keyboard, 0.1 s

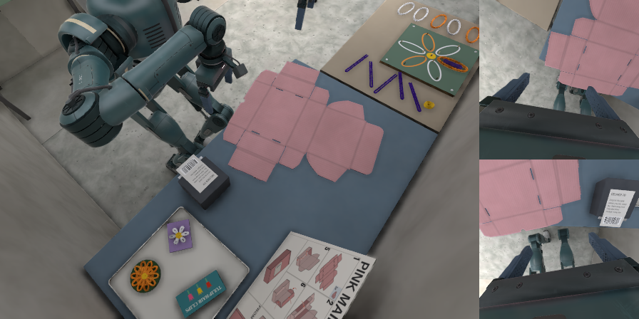R -78 547 478, 0 100 0, -43 0 -90, 110. L 195 521 779, 0 100 0, -43 0 -90, 110. Base. Camera 782, -3 90 44, 100 4 0

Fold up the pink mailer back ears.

B 21 -3 -1.4
